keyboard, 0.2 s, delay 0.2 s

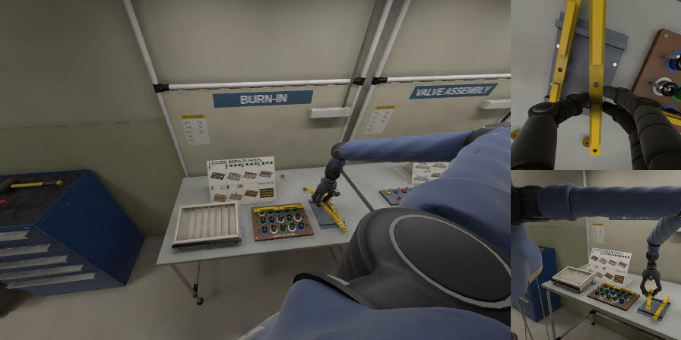R 392 806 664, -1 100 0, -94 -1 -34, 16, tips 0 -20 176, 15 18 178, -15 20 178. Base. Camera 888, 0 64 77, 100 1 0

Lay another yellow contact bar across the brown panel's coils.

> a30 r2 s8 q8 x14
